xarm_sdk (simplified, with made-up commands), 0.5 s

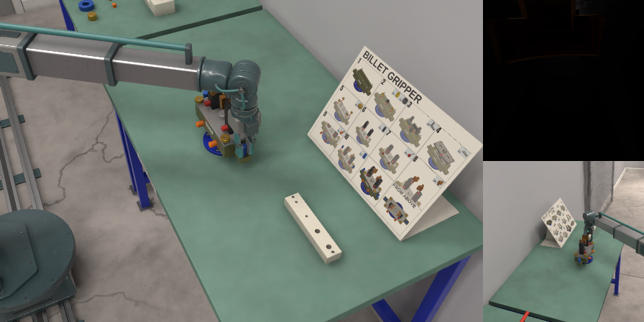R 711 -496 81, 0 -1 -100, 100 -1 0, 16. Base. Camera 273 -1321 1027, 32 61 -73, 89 -46 0
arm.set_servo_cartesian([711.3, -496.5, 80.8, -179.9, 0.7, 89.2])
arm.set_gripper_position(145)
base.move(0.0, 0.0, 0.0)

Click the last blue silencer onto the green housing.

arm.set_servo_cartesian([711.3, -496.4, 80.8, -179.9, 0.8, 89.1])
arm.set_gripper_position(278)
base.move(0.0, 0.1, 0.0)
